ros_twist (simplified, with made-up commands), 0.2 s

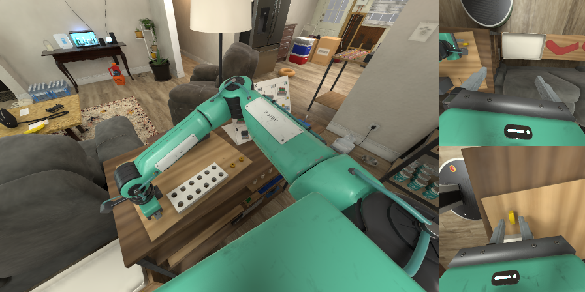R 423 66 49, -1 0 -100, 97 24 -1, 31. L 405 351 366, 0 0 -100, 0 100 0, 110. Base. Head -28 45. Camera 127 -35 600, 62 -33 -71, -46 -89 0

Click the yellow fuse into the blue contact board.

right_twist: {linear: {x: -0.002, y: 0.000, z: -0.058}, angular: {x: 0.00, y: 0.00, z: 0.00}}
right_gripper: {position: 0.031}
left_twist: {linear: {x: 0.000, y: 0.000, z: 0.000}, angular: {x: 0.00, y: 0.00, z: 0.00}}
left_gripper: {position: 0.110}
cmd_vel: {linear: {x: 0.000, y: 0.000}, angular: {z: 0.00}}
head: {pan: 0.00, tilt: 0.00}
